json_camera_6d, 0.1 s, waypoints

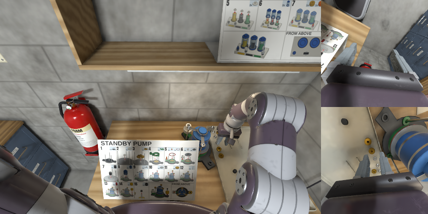R 326 183 747, -1 72 70, -99 -12 11, 29. L -383 342 493, 1 72 69, -96 20 -20, 94. Base. Camera 767, 0 -72 -69
{"right": {"position": [0.326, 0.183, 0.747], "rotation": [-0.159, 0.689, -0.707, -0.987, -0.117, 0.108], "gripper": 0.029}, "left": {"position": [-0.383, 0.342, 0.493], "rotation": [0.284, 0.663, -0.693, -0.959, 0.202, -0.200], "gripper": 0.094}, "base": [0.000, 0.000, 0.000]}

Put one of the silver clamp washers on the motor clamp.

{"right": {"position": [0.355, 0.167, 0.810], "rotation": [-0.172, 0.691, -0.703, -0.985, -0.121, 0.122], "gripper": 0.029}, "left": {"position": [-0.383, 0.342, 0.494], "rotation": [0.284, 0.661, -0.694, -0.959, 0.199, -0.202], "gripper": 0.094}, "base": [0.000, 0.000, 0.000]}
